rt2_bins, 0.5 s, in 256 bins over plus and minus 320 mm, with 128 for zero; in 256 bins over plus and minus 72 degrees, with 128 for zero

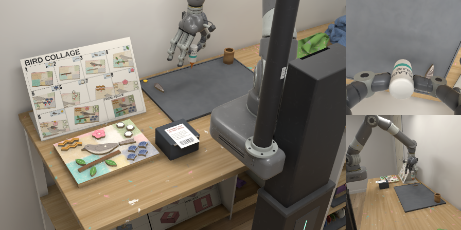R 595 -115 188, 0 0 -100, -11 99 0, 26, tips 0 -28 158, 30 95 176, 0 22 160, -30 94 176. Base. Camera -720 960 1136, 64 -48 -60, -58 -81 3

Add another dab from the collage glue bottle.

0 144 75 128 128 128 128 236 128 128 128 128 128 128 128 128 128 128 128 128 128 128 128
